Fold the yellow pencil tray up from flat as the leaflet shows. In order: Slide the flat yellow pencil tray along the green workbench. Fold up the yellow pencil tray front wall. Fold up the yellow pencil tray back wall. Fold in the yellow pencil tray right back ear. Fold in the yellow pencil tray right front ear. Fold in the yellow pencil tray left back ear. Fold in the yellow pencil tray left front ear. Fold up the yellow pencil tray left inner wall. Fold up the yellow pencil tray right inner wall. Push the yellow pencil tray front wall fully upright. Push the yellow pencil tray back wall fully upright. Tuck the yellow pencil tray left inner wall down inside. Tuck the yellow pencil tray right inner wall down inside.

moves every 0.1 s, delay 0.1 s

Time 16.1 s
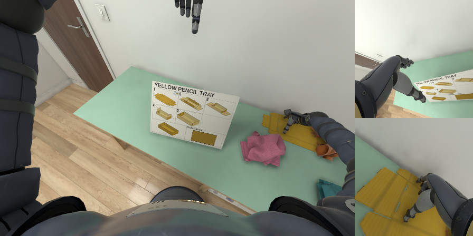C555 R664664354501600500548500588073t511487622i513607623m506543575r490540566l479539559e624583267 L510530354500600500499500400096t515512623i521394624m504394625r487393622l472396602e436510311 E500555

R495509501500500501500t509504502i504498501
hold
R496509501t509504502i503498501
Rt509504502
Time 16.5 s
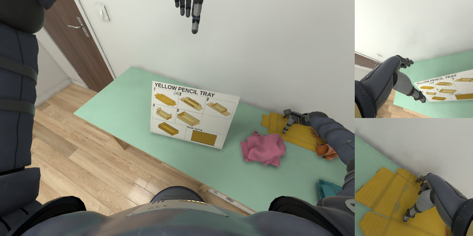C555 R664664355501600500548500588073t512487622i515607623m506543575r490540566l479539559e624583267 L510530354500600500499500400096t515512623i521394624m504394625r487393622l472396602e436510311 E500555

Rt509505501i502497501
Rt510505501
hold
Rt509506502i501495502
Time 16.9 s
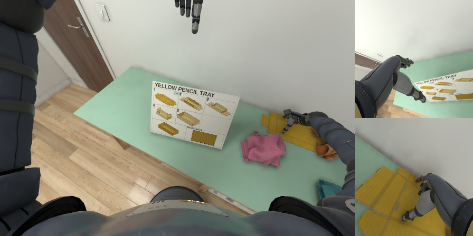C555 R664664354501600500547500588073t515487622i516607623m506543575r490540566l479539559e624583267 L510530354500600500499500400096t515512623i521394624m504394625r487393622l472396602e436510311 E500555

Ri501493502
R492509504i501491503e499500503
R486509507t509506502i501490503
R480509509i501489503
R475509511t507508502i501488503
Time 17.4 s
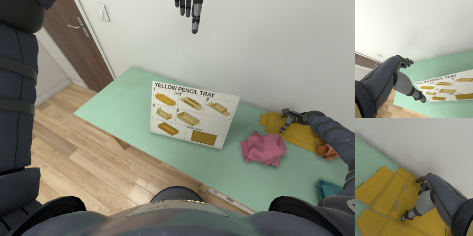C555 R661664356501600501548499588074t518485622i516605624m506543575r490540566l479539559e624582268 L510530354500600500499500400096t515512623i521394624m504394625r487393622l472396602e436510311 E500555

R473509512t506508503i501487504
R471510514t505509503
R468510514t503509503
R467510514t502510503i503489503
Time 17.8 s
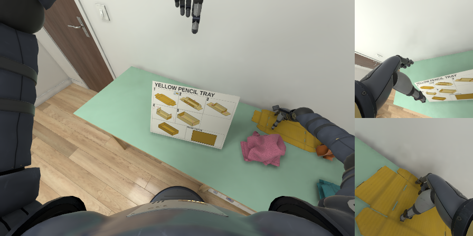C555 R651664362501600501548499588073t519485622i514602625m506543575r490540566l479539559e623583269 L510530354500600500499500400096t515512623i521394624m504394625r487393622l472396602e436510311 E500555

R467510515t501510503i503490502
R465510516t501511503i504491502
R463510516
R461510517t503510503
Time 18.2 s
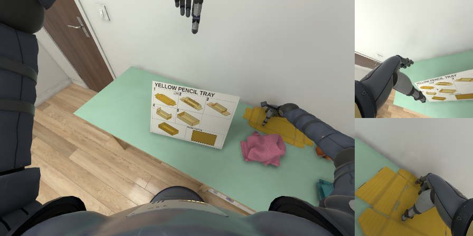C555 R638664369501600501548499588070t515487623i514602625m506543575r490540566l479539559e620585272 L510530354500600500499500400096t515512623i521394624m504394625r487393622l472396602e436510311 E500555

R458511518
R456511518i503490502
R453511519i503489503e481509519
R452511520
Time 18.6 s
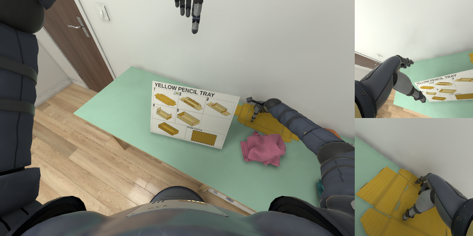C555 R622664376501600501548499588069t513489623i515602624m506543575r490540566l479539559e615588278 L510530354500600500499500400096t515512623i521394624m504394625r487393622l472396602e436510311 E500555

R453511520
R456511519t507507502
R461511516
R468511512t507507502i503490502
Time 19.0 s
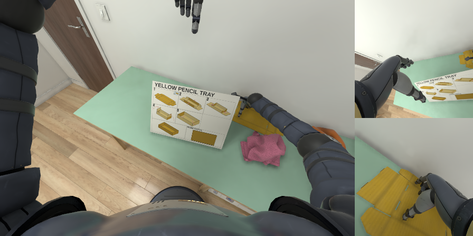C555 R604664385501600501548499588068t514489623i515601625m506543575r490540566l479539559e606591287 L510530354500600500499500400096t515512623i521394624m504394625r487393622l472396602e436510311 E500555

R480504506t507507502
R493495500
R509486494500496502500t504504501
R524478489501491504500t499498499i500502500
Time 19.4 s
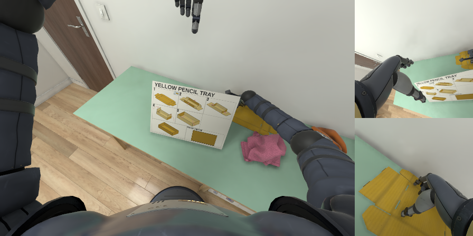C555 R597662386500600500547500588058t520495625i518592627m506543575r490540566l479539559e602592288 L510530354500600500499500400096t515512623i521394624m504394625r487393622l472396602e436510310 E500555

R536480483501489505500t495494499i498511498e533481477
R543490479501488506500t495494498i497512497e530483476
R547497477501488506500i498508498e526486476
R548500478501489506500i499503499
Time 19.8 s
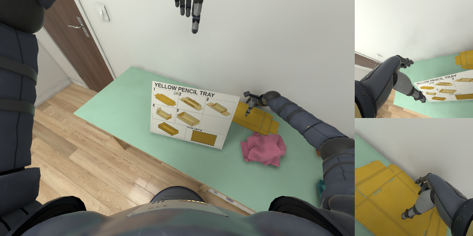C555 R613656379492600501531501595069t516489623i516603625m506543575r490540566l479539559e615585280 L510530354500600500499500400096t515512623i521394624m504394625r487393622l472396602e435510311 E500555

R548500479502489506500t499499500
R546501479502488506500
R541505481501489505500
R534512484501490504500
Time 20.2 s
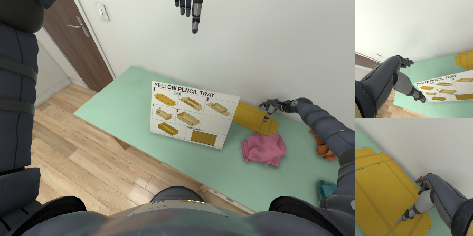C555 R634656369484599501515501599072t515488623i515605624m506543575r490540566l479539559e621583272 L509530354500600500499500400096t515512623i521394624m504394625r487393622l472396602e435510310 E500555

R524513489501491504500
R511508495501495502500
R502502499
hold
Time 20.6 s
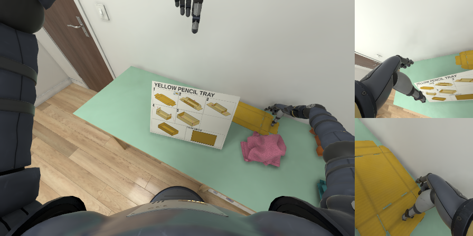C555 R642660365479598501505500600071t515488623i515605624m506543575r490540566l479539559e616586276 L509530354500600500499500400096t515512623i521394624m504394625r487393622l472396602e435510310 E500555

hold
hold
hold
R500501500
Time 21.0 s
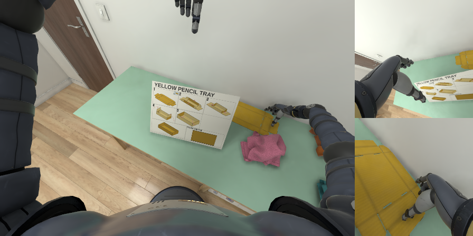C555 R642660365479598501505500600071t515488623i515605624m506543575r490540566l479539559e616586277 L509530354500600500499500400096t515512623i521394624m504394625r487393622l472396602e435510310 E500555

R500500499
hold
hold
hold
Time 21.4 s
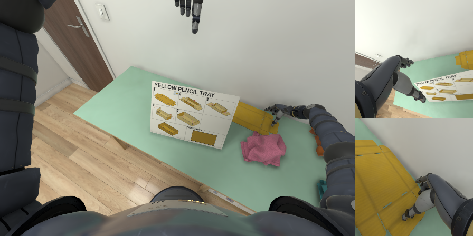C555 R643660365479598501505500600071t515488623i515605624m506543575r490540566l479539559e617586276 L510530354500600500499500400096t515512623i521394624m504394625r487393622l472396602e436510310 E500555

R498507492498505500500
R495513484497510500500
R495514487499508500500
R497512496
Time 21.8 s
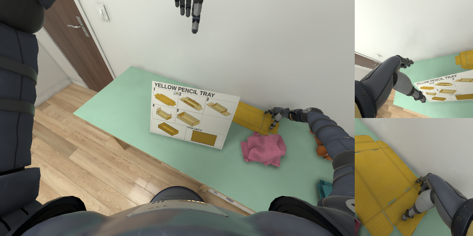C555 R641664361480598501514502599072t515488623i515607623m506543575r490540566l479539559e620586270 L510530354500600500499500400096t515512623i521394624m504394625r487393622l472396602e436510310 E500555

R494510503499499501500
R487510508498497501500
R477510516498495500500t502501500
R469510521498494500500i502497501
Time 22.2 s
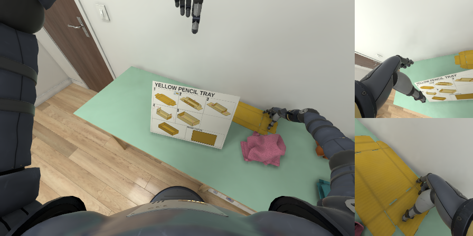C555 R639664364479598502513501599074t514486622i513607623m506543575r490540566l479539559e619588272 L510530354500600500499500400096t515512623i521394624m504394625r487393622l472396602e436510311 E500555

R464510524498493501500t502502501
R461510525498493501500t503503501
R459510524497495500500t502503502i504497502
R459510521497496500500i504496502
